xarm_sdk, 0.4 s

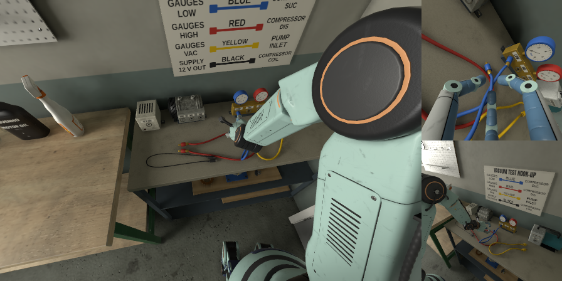R 519 120 102, 73 2 -69, 37 -86 36, 26, tips 0 -21 147, 18 10 147, -19 11 147. Base. Camera 45 214 667, 58 3 -82, 6 -100 0
arm.set_servo_cartesian([519.0, 120.1, 102.4, 152.2, -39.2, 41.5])
arm.set_gripper_position(156)
arm.move_thumb(0.0, -20.5, 147.0)
arm.move_index(18.1, 10.5, 146.8)
arm.move_middle(-18.7, 10.9, 146.7)
base.move(0.0, 0.0, 0.0)

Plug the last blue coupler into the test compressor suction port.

arm.set_servo_cartesian([532.8, 93.5, 93.1, 151.7, -39.5, 52.7])
arm.set_gripper_position(158)
arm.move_thumb(0.0, -20.6, 147.0)
arm.move_index(18.2, 10.4, 146.7)
arm.move_middle(-18.9, 10.3, 146.8)
